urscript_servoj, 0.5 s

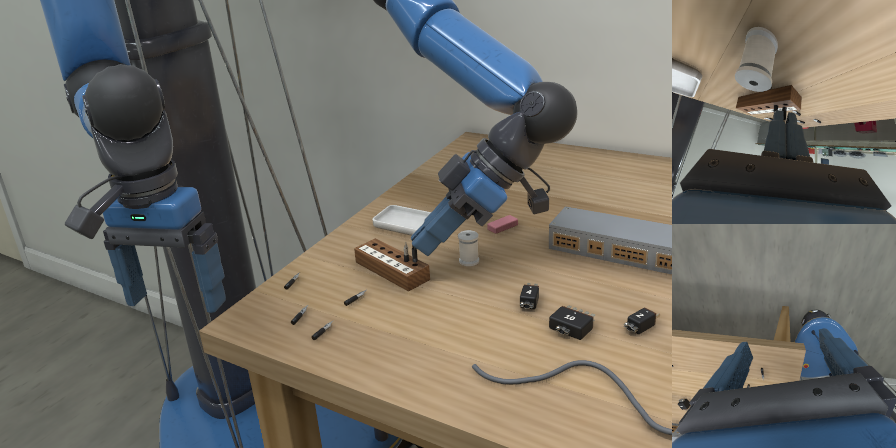R joints 20 -2 110 0 -106 -138, 404 -333 110, 4 -1 -100, -88 -47 -3, 94. L joints -12 35 36 38 -95 -127, 490 -8 59, -46 -53 -71, 73 -68 3, 5. Torso joints 770. Camera 1086 -644 539, -69 57 -45, 67 73 -12
servoj([0.3481, -0.0401, 1.9257, 0.0015, -1.8447, -2.4044]) # right
rq_move(0) # right
servoj([-0.2023, 0.6026, 0.6343, 0.6656, -1.6655, -2.2153]) # left
rq_move(241) # left
set_torso([0.770])

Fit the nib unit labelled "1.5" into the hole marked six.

servoj([-0.2028, 0.6206, 0.5875, 0.6651, -1.6428, -2.2318]) # left
rq_move(255) # left
